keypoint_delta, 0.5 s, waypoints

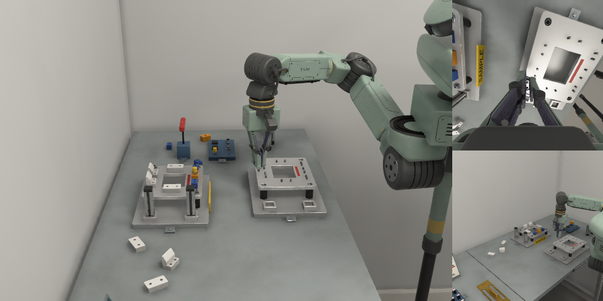R 84 563 1214, -1 100 1, 96 1 28, 4. Base. Camera 669, 0 40 92, 100 1 0

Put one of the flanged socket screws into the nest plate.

R511512462505501500496501497 B500500500
